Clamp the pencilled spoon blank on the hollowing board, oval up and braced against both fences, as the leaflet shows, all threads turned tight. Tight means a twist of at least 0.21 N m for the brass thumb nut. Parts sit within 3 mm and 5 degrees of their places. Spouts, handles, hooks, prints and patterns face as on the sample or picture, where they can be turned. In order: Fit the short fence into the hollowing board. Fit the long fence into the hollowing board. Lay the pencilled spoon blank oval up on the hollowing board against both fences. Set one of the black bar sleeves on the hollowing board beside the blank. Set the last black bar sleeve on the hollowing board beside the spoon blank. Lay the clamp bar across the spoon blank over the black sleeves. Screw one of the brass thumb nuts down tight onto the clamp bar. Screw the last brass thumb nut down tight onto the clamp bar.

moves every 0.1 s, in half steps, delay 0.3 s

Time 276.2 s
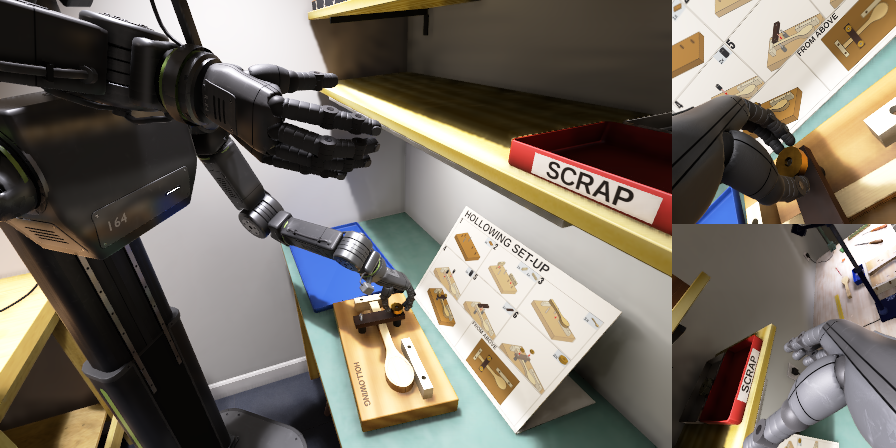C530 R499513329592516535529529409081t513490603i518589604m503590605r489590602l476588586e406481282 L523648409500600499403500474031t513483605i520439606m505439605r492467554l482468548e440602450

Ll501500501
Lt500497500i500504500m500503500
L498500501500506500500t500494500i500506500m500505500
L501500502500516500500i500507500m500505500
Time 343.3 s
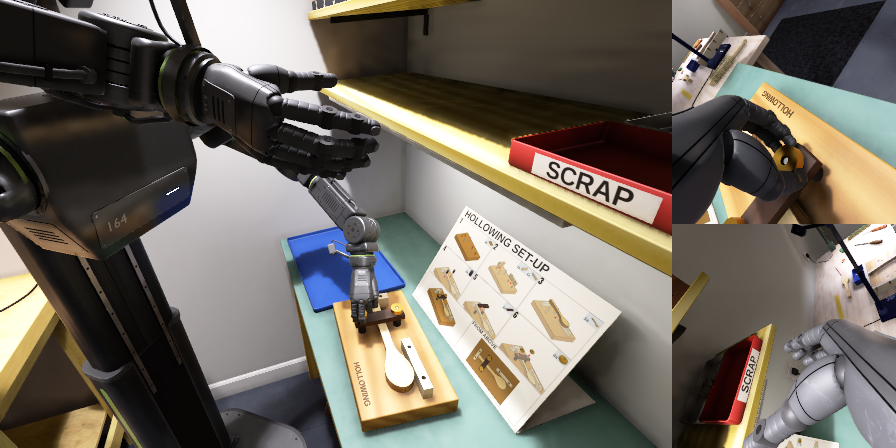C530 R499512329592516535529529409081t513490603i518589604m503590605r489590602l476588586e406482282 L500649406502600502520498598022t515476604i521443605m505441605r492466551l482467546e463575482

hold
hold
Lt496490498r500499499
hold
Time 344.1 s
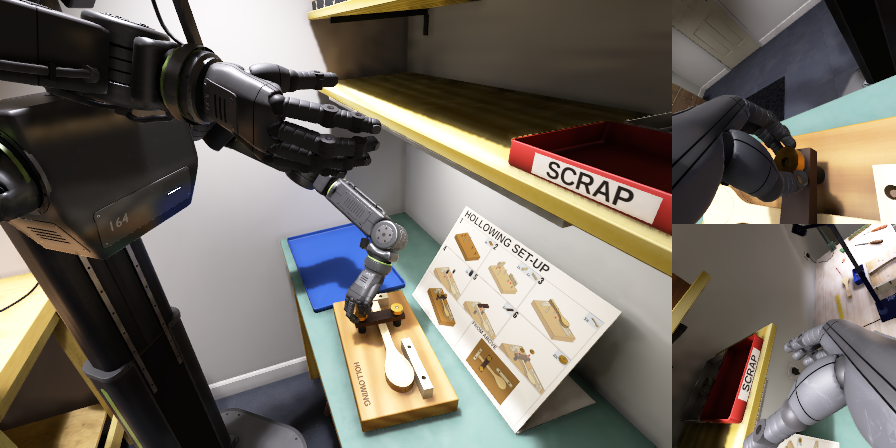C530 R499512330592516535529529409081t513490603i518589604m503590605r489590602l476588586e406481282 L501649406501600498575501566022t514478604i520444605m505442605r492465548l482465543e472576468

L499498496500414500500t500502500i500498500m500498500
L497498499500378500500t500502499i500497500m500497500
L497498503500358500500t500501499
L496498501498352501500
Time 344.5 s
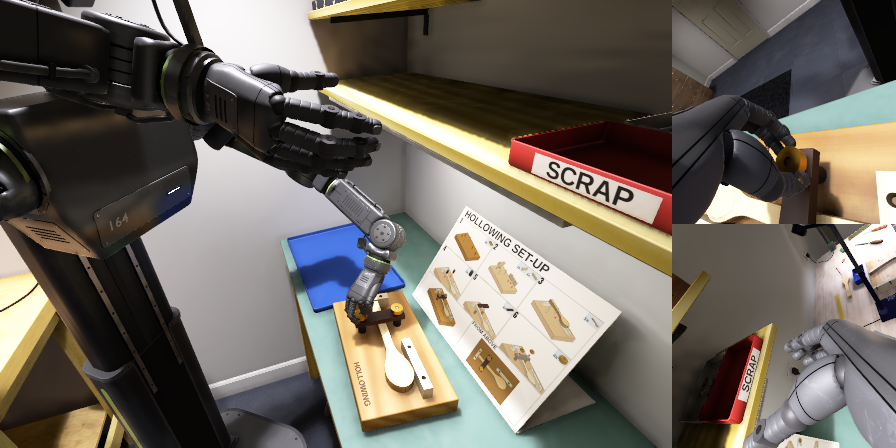C530 R499513329592516535529529409081t513490603i518589604m503590605r489590602l476588586e406481282 L501648406501600499561500579026t515480605i520442605m505441605r492466548l482465543e470575472

L495496498494352500500t500501500r500500501e424514554
L494494491493354498500
L496492491492352497500
L500492496494348496500i500501500l500500501
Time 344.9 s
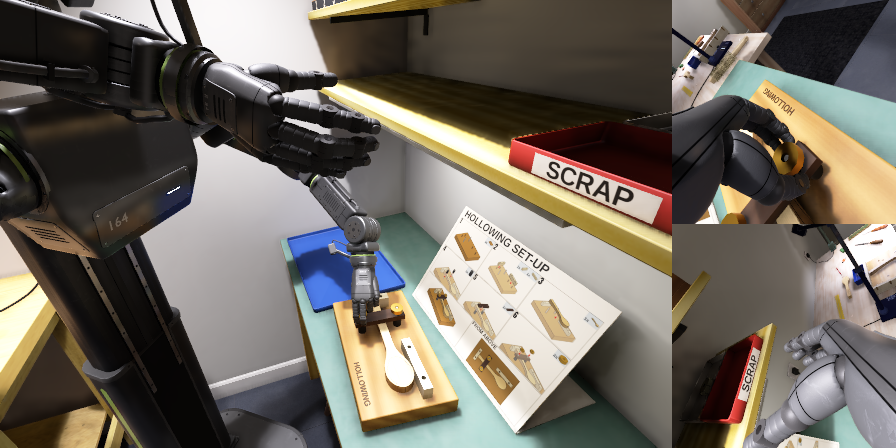C530 R499512330592516535529529409081t513490603i518589604m503590605r489590602l476588586e406481282 L501649406500600502488498599030t515481604i520439605m505438606r492466548l482465543e461574484

L503494503496342495500t499501500r500500503l500501503
L504494509499340496500i500500501
L503496512501340497500r500501503l501502504
L500498511501368497500t499501500i500499500r500501503l500500503
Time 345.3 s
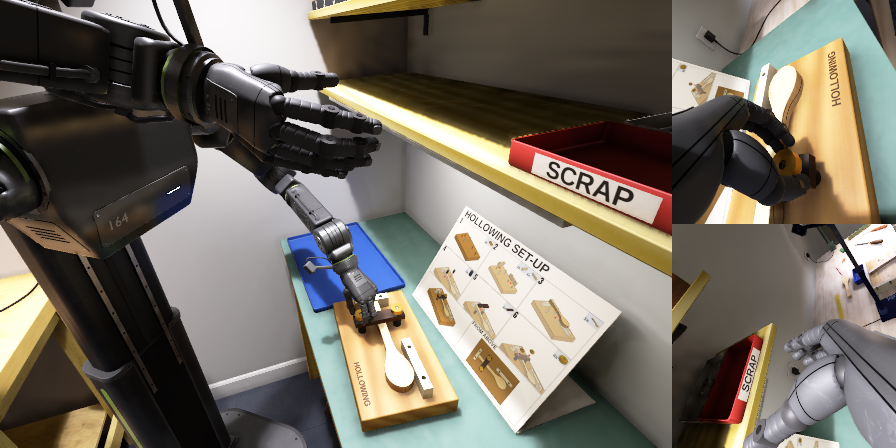C530 R499512330592516535529529409081t513490603i518589604m503590605r489590602l476588586e406481282 L500649404499600500428500569030t515482604i520440605m505438605r492466549l482465543e447584483

L497498508504414499500
Ll500500501
Lr500500501l500500501
Lr500499502l501501502
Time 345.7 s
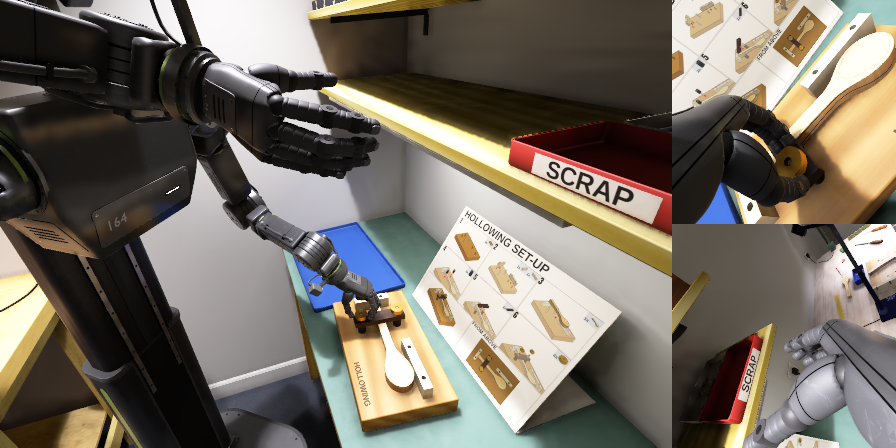C530 R499512329592516535529529409081t513490603i518589604m503590605r489590602l476588586e406481282 L501648405500600498400500498031t513482604i520439605m505438605r492467553l482467548e427601464

Ll500500501
Lm500501499l500501501
L498500501500504500500t499496500i500504500m500506499
L498500501500510500500m500505500
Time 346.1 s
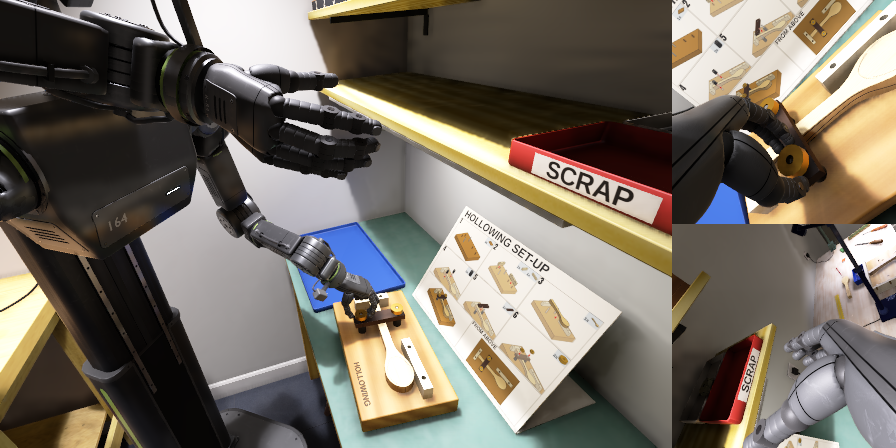C530 R499513329592516535529529409081t513490603i518589604m503590605r489590602l476588586e406481282 L501648406501600500401501486032t513483604i520439605m505438605r492467555l482467549e424603458

L499502503499540498500i500504500
L499502503499582498500t500497500i500499500m500499500
L499500503500620500500t500499500i500501500m500501500
L498498501500640500500t501495499i499503499m500503499r500500499
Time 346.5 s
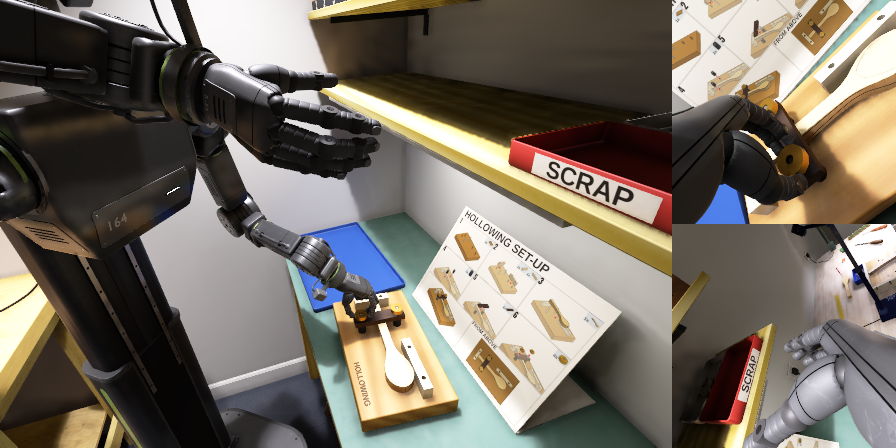C530 R499513329592516535529529409081t513490603i518589604m503590605r489590602l476588586e406481282 L501648406501600500401501490026t512480604i520441605m505442605r492466555l482467550e424603458

L498498501500650500500t501491498i499506499m500506498r500500497l501500498
L499498503498652501500t501490498m500508498
L501496508498650501500t500490498i500504499m500507498
L505496513500644500500r500500498l501499498
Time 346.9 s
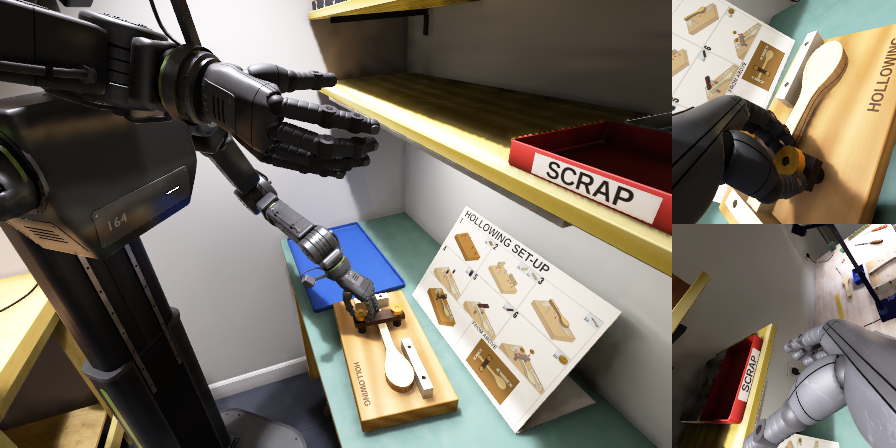C530 R499512330592516535529529409081t513490603i518589604m503590605r489590602l476588586e406481282 L500649405501600500413501550024t513479604i520443605m505441605r492466555l482468550e433595474

L510494513499642498500r500500498
L512494508497646499500t496493498i500501500m500507498r500500498l501500498
L510494503494652500500t493494498r500500498l500500498
L506494500494654500500t492495498r500500498e575502408
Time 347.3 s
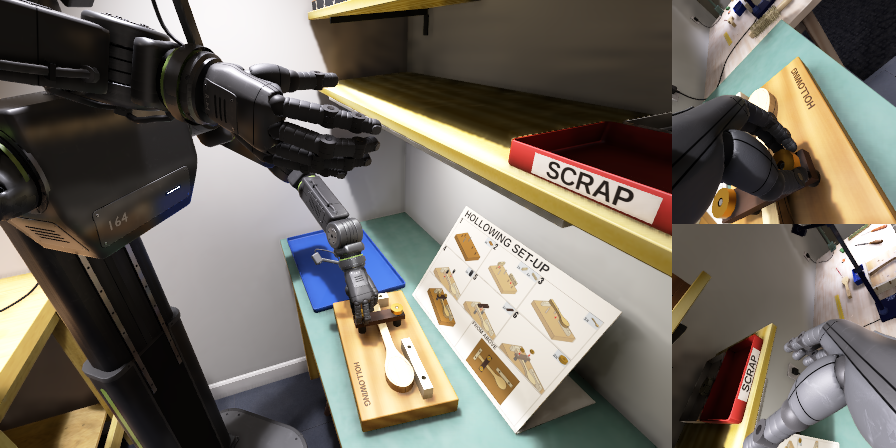C530 R499512329592516535529529409081t513490603i518589604m503590605r489590602l476588586e406481282 L499649405500600502486498599017t517475604i520447604m505442605r492466552l483467547e461574484

L506492498494630502500r500500498l500500498
L506492498496586501500
Lt491494498r500499498l500499499
hold
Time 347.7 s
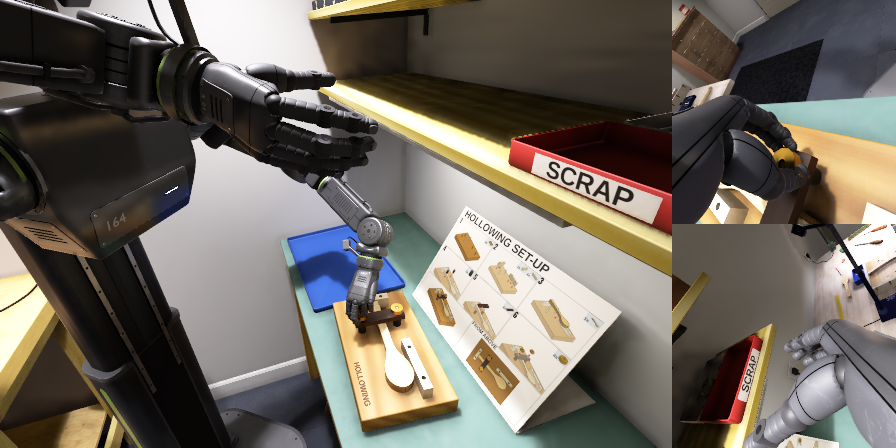C530 R499512330592516535529529409081t513490603i518589604m503590605r489590602l476588586e406481282 L500649406501600500554499584018t517475604i520447604m506443605r492466550l482467545e468574476

hold
hold
hold
L499500498500500500500r499499499l500499499
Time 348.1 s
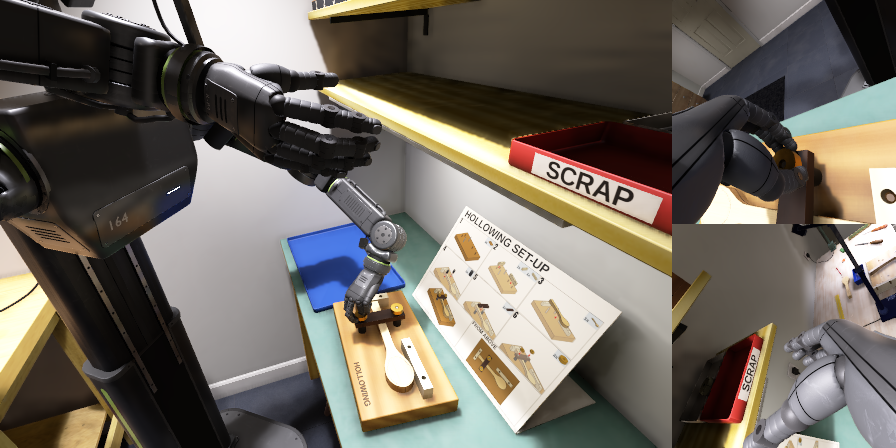C530 R499512330592516535529529409081t513490603i518589604m503590605r489590602l476588586e406481282 L500649407500600499575501567018t516475604i520447604m506442606r492465548l482466544e474574469

hold
L499498498
hold
Lt494494498m500507497r500499500
